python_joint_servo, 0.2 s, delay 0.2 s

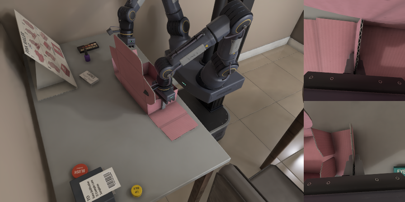R joints -17 17 -1 106 -12 47 18, 459 -109 70, 23 24 -94, 7 -97 -23, 2. L joints -13 22 -12 104 -19 57 17, 439 228 15, 0 0 -100, 8 -100 0, 3. Torso joints 312. Base. Camera 832 794 800, -34 -58 -74, -86 50 1
right.servo_j([-0.290, 0.297, -0.020, 1.845, -0.209, 0.815, 0.320])
right.gripper.move(0.002)
left.servo_j([-0.225, 0.377, -0.209, 1.808, -0.327, 0.998, 0.292])
left.gripper.move(0.003)
torso.move(0.312)
base.move(0.000, 0.000, 0.000)

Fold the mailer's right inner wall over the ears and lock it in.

right.servo_j([-0.484, 0.321, -0.021, 1.721, -0.381, 1.023, 0.548])
right.gripper.move(0.000)
left.servo_j([-0.222, 0.383, -0.210, 1.812, -0.326, 0.988, 0.292])
left.gripper.move(0.000)
